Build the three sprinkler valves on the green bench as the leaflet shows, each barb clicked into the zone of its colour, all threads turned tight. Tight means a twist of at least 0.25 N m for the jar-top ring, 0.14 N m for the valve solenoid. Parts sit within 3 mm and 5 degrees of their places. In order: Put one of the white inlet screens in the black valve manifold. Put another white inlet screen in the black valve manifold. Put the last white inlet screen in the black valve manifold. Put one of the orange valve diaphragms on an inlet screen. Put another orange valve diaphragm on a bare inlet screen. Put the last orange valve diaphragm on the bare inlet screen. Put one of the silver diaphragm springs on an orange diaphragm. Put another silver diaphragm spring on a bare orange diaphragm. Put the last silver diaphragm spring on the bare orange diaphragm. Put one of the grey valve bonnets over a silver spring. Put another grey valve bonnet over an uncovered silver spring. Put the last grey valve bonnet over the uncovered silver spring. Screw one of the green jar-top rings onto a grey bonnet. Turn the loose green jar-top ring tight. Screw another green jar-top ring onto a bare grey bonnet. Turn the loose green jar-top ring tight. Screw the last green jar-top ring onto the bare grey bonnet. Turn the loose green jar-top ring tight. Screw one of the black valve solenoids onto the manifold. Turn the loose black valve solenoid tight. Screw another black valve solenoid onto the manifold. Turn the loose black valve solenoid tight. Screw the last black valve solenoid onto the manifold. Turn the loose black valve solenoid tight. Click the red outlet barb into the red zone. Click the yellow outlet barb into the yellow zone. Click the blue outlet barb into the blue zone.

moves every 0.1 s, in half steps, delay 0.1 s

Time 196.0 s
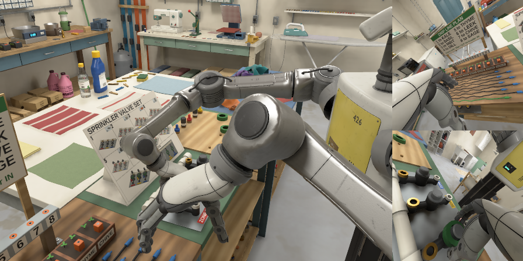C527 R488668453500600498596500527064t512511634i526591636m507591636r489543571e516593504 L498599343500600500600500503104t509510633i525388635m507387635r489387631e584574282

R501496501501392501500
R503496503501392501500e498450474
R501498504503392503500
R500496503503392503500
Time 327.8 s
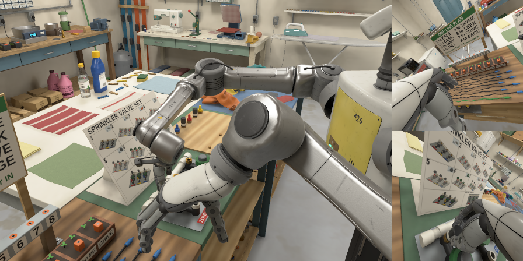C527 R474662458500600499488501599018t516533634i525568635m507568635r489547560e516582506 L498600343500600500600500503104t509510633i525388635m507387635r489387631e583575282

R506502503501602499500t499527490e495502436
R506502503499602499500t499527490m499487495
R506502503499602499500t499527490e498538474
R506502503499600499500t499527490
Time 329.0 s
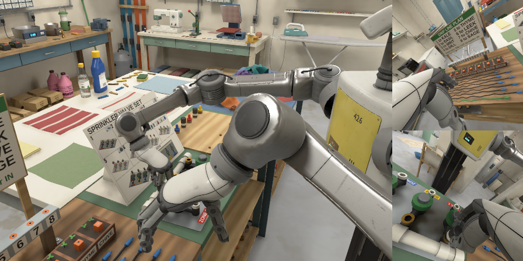C527 R474662459499600501581501441018t516533634i525568635m506568635r489547560e518594514 L498599344500600500600500503104t509510633i525388635m506387635r489387631e583575282

R503502503497602500500t499527490
R501502501497602500500t499527490
R503502500497580500500t499514496i499494498m500493497
R501502501496540501500t500501500i500499500m500499500
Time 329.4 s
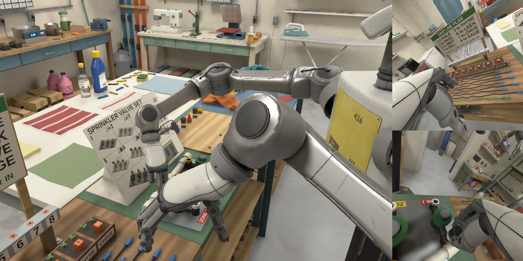C527 R474662459500600501519501402018t516533634i525568635m506568635r489547560e527594535 L498599344500600500600500503104t509510633i525388635m506387635r489387631e583575282

R501502501t500499500i500501500m500501500
hold
R501502501500476500500t500500499i500501500m500501500
R501502501500432500500i500501500m500501500
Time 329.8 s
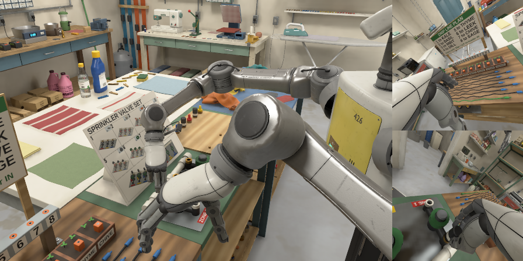C527 R474662459500600500517500401022t515531634i525569635m506569635r489547560e528594538 L498599344500600500600500503104t509510633i525388635m507387635r489387631e583575282

R503500500500402500500t499495500i500505500m500505500
R503498500501394499500t499494500i500507500m500507500r500498505
R503496500501392499500t499495500r500497507
R504496499503392500500t500499500i500502500m500502500r500498508
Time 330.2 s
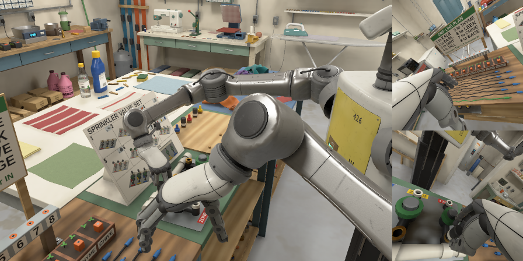C527 R474663459500600499574500433032t515526634i526575635m506575635r489545563e522596523 L498599344500600500600500503104t509510633i525388635m507387635r489387631e583575282

R504496499503392500500i500499500r500499506
R504496499503392500500
R503496500503392500500r500499502
R504496502504392502500r500500501
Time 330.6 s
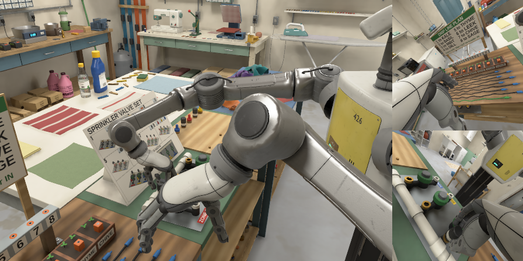C527 R474663458500600498600500509033t515526634i526575635m506576635r489544570e516593501 L498599343500600500600500503104t509510633i525388635m507387635r489387631e583575282

R503496503504392502500r500500501
R503496503503392500500
R503496503503392500500e499446484
R503496503501392501500
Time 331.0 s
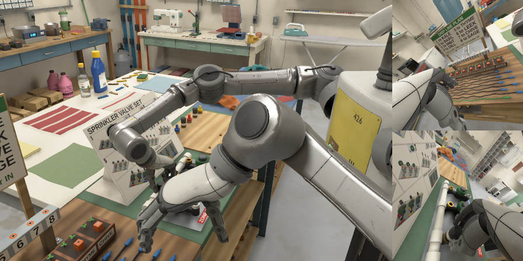C527 R474662458501600499561500579033t515526634i526575635m506576635r489544571e515585493 L498599343500600500600500503104t509510633i525388635m506387635r489387631e583575282

R503496503501394501500
R503496503501394501500
R503496503500394500500
R503498503500394500500
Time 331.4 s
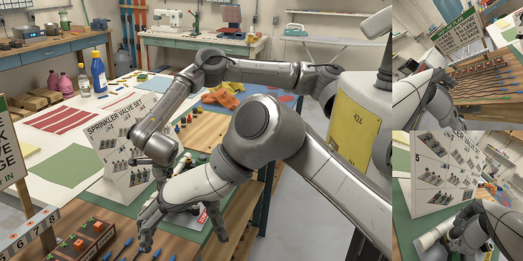C527 R474662459500600500474500596033t515526634i526575635m506576635r489544571e516569499 L498599343500600500600500503104t509510633i525388635m507387635r489387631e583575282

R503498503500394500500
R503498503500394500500
R501496501499394501500t500503500i500497500m500497500
R503496503499396501500t501504500i500496500m500496500e526472571
